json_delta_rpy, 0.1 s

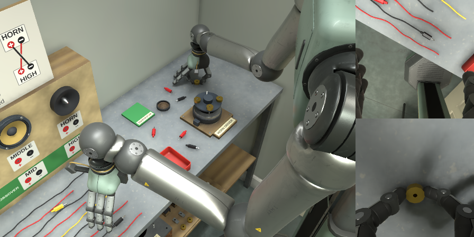R 427 -541 18, 0 0 -100, 98 19 0, 20, tips 0 -20 144, 23 96 135, 0 18 146, -23 95 136. L 501 193 201, 0 0 -100, 0 -100 0, 126, tips 0 76 145, 23 -74 147, 0 -74 147, -23 -74 147. Base. Camera 226 616 1001, 17 -67 -72, -97 -25 1

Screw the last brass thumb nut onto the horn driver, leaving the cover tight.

{"right": {"grip": 0.04, "index": {"index_x": 0.0, "index_y": -1.1, "index_z": 1.1}, "ring": {"ring_x": 0.0, "ring_y": -1.6, "ring_z": 0.4}}}
